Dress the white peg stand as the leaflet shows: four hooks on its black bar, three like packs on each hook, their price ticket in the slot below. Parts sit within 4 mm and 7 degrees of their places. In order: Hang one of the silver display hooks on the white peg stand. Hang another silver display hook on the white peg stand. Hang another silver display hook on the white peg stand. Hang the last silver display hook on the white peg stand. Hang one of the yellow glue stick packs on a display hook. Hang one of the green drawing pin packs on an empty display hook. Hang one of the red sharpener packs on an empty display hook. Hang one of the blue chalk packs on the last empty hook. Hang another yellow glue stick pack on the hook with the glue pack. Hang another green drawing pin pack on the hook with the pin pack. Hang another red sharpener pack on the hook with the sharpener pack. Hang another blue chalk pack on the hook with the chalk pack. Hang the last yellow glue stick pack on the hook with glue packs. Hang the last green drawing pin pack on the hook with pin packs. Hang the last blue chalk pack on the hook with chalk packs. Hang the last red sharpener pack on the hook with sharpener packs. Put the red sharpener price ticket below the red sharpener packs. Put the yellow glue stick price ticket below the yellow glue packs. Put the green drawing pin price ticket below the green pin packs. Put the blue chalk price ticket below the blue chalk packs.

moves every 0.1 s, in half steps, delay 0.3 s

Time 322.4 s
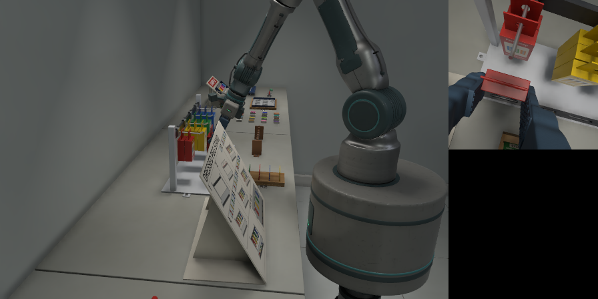C520 R496619582459591505513500599049e563483540

hold
hold
R488500499
R476504499
R474506499
R476504499
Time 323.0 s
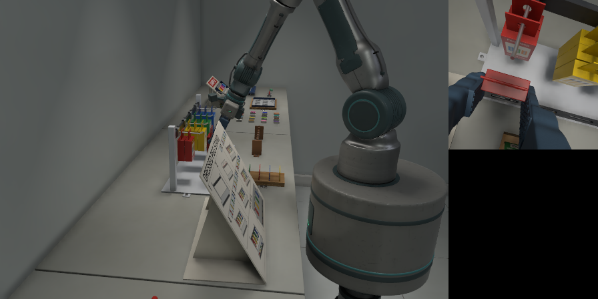C520 R496619582459591505513500599049e563483540

R482504500
R486504500
R486504500
R486504498
R486504498
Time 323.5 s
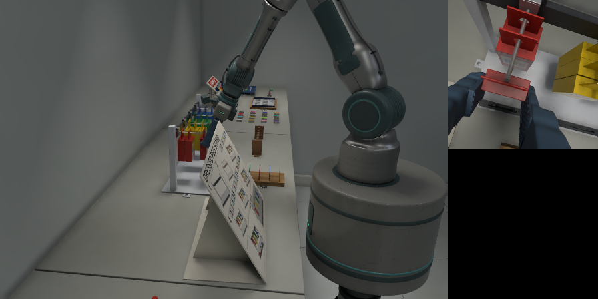C520 R489621582459591505513500599049e558485541

R486504500
R488502499
R488502499
hold
R498500498
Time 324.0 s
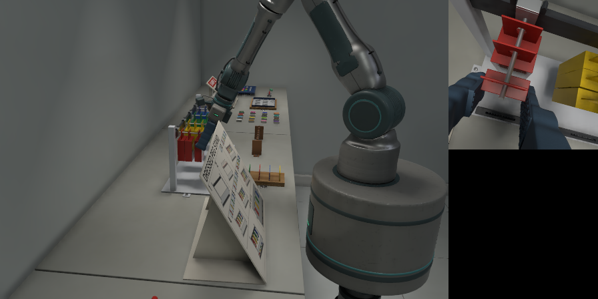C520 R485623583459591505513500599049e555488542

hold
hold
R502500498500500498514
hold
hold
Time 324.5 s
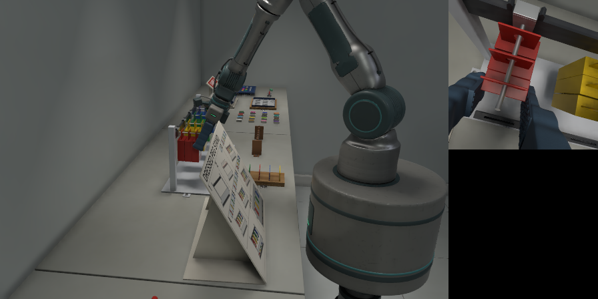C520 R483623583459591505513500599049e554488543

hold
hold
hold
hold
hold
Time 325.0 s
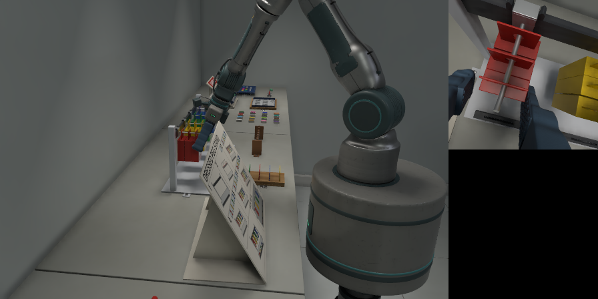C520 R483624583460591505513501599063e554489543

R502484500500500502510
R504470503
R511456505
R519452504
R537460507500500498500
R556474511500500496500
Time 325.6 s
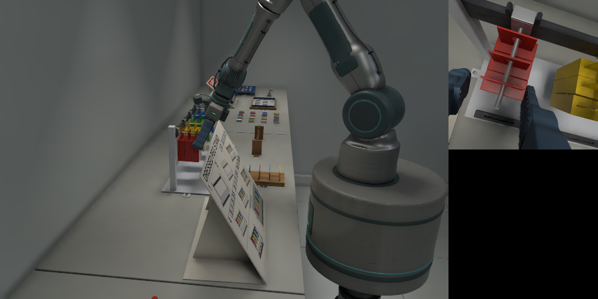C520 R484621584459591505513500599073e555487542

R575486517499500494500
R589496519499498494500
R599508522501500494500
R604522524501500492500
R602540524499500490500
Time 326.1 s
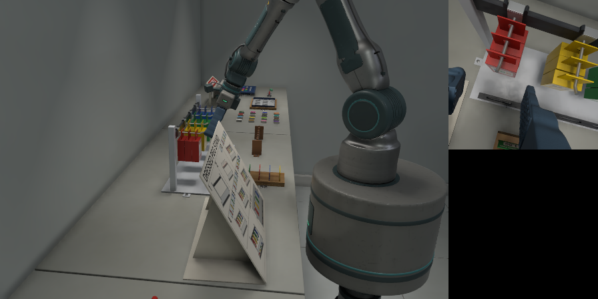C520 R495612587461592504512501599073e565481539

R597554523499500490500
R591562520499500492500
R583562516501500492500
R566560512
R547556509502500496500
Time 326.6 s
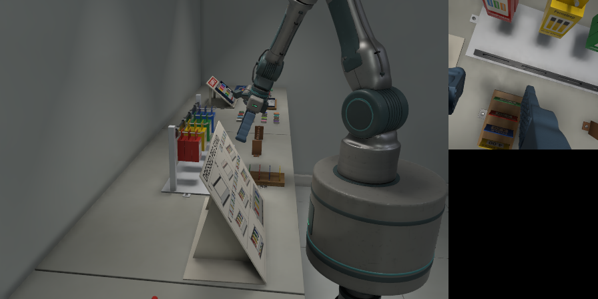C520 R522620593467594503512501599073e573481545

R527548503
R512536499
R504520498
hold
hold
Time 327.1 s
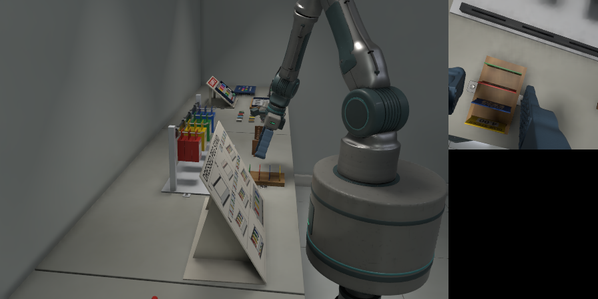C520 R537636597470595503512500599073e574488558

hold
R499510494500500500510
R499524490
R499538490
R501544494
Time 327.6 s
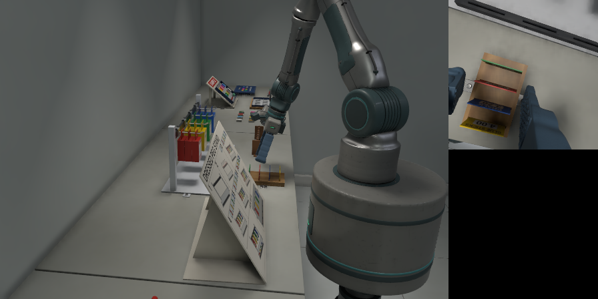C520 R537639597470595504512500599073e573490560

R501538494
R501528494
R501514494
hold
hold
